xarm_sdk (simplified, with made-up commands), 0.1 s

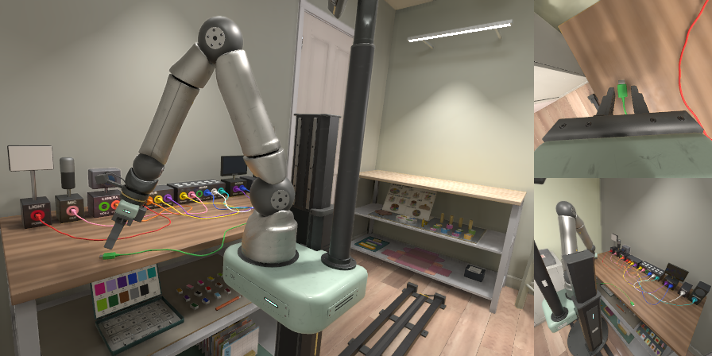R 344 -287 46, 39 -17 -91, -40 -91 0, 29. Base. Camera 554 492 364, -70 -70 -17, -71 70 6
arm.set_servo_cartesian([343.6, -287.0, 45.9, 180.0, -25.1, -23.9])
arm.set_gripper_position(222)
base.move(0.0, 0.0, 0.0)

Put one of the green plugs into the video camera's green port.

arm.set_servo_cartesian([344.3, -286.7, 41.9, 180.0, -25.0, -23.6])
